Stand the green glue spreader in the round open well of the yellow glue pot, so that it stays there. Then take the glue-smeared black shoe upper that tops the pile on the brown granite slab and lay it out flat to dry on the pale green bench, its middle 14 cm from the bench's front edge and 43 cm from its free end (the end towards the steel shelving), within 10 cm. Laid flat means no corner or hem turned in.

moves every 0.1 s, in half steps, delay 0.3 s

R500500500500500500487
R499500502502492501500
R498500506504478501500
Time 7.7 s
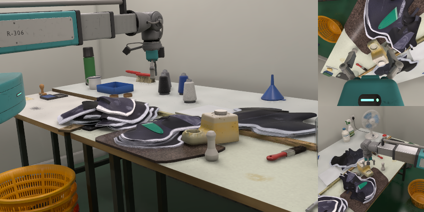C513 R492558615500600500508500600070e476509595

R499500510506460502500
R498500514508446502500
R497498516510440503500
R497498518512438502500
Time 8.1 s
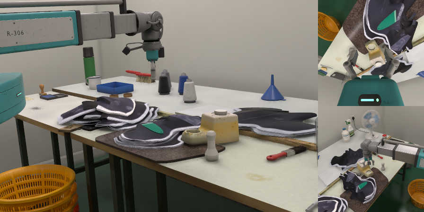C513 R492558616499600503492497600057e476509595

R498498518513438500500
R499498516513438500500
R497498516513438498500
R497498516514438496500
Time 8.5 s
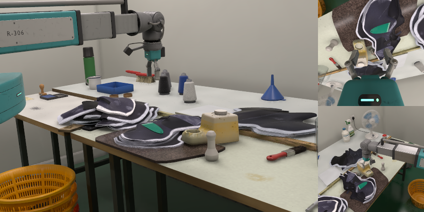C513 R491558620495599509449489585057e477509595

R497496518514438496500
R497496518514438496500
R497496518514438494500
R497496516517440493500
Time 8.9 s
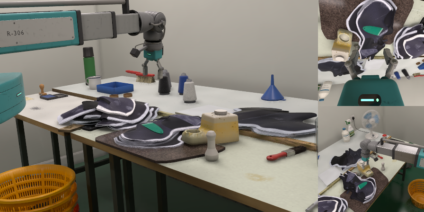C513 R491557623491598516416484552057e479509596

R499496516518440491500
R499494516518440491500
R497494516518440489500
R497494516519440487500
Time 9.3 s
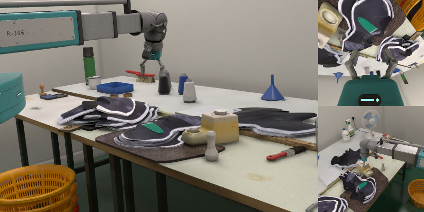C513 R490557627488597523401486507057e480509596

R497494516516444488500
R500496515514450488500
R501496511514460490500
R500496508511470493500
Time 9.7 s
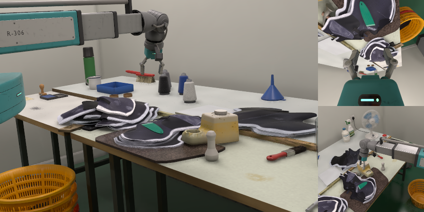C513 R490555630484594529407496463057e481509597

R498498506508482496500
R499498502
hold
hold
